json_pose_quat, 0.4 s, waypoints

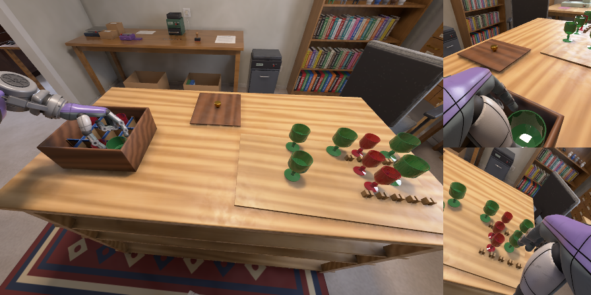R 345 -340 290, 0 0 -100, 100 0 0, 96, tips 15 -12 123, 21 106 124, 4 106 125, -13 107 122. L 389 458 105, -19 -48 -86, -92 39 -2, 38, tips 14 -11 124, 15 -83 126, 7 -45 63, -10 -43 56. Base. Head 20 48. Camera 171 27 457, 63 23 -74, 34 -94 0
{"right": {"position": [0.345, -0.340, 0.290], "rotation": [0.000, -0.707, -0.707, 0.000], "gripper": 0.096, "thumb": [0.015, -0.012, 0.123], "index": [0.021, 0.106, 0.124], "middle": [0.004, 0.106, 0.125], "ring": [-0.013, 0.107, 0.122]}, "left": {"position": [0.389, 0.458, 0.105], "rotation": [0.220, 0.528, -0.806, 0.154], "gripper": 0.038, "thumb": [0.014, -0.011, 0.124], "index": [0.015, -0.083, 0.126], "middle": [0.007, -0.045, 0.063], "ring": [-0.010, -0.043, 0.056]}, "base": [0.000, 0.000, 0.000], "head": [0.347, 0.837]}

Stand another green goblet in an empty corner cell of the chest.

{"left": {"position": [0.423, 0.406, 0.144], "rotation": [0.219, 0.531, -0.804, 0.154], "gripper": 0.039, "index": [0.015, -0.082, 0.126], "middle": [0.007, -0.045, 0.070], "ring": [-0.010, -0.041, 0.063]}}
